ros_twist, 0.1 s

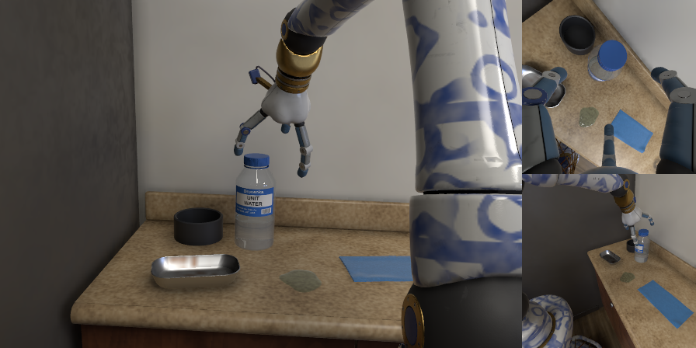R 576 -280 1081, 45 -23 -86, -45 -89 0, 131, tips 0 -73 147, 64 37 147, -64 37 147. Camera -53 336 1250, 71 -66 -24, -67 -74 3

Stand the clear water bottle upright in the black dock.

twist: {linear: {x: 0.034, y: -0.018, z: -0.042}, angular: {x: -0.06, y: -0.03, z: 0.00}}
gripper: {position: 0.131}
thumb: {thumb_x: 0.000, thumb_y: 0.000, thumb_z: 0.000}
index: {index_x: 0.000, index_y: 0.000, index_z: 0.000}
middle: {middle_x: 0.000, middle_y: 0.000, middle_z: 0.000}
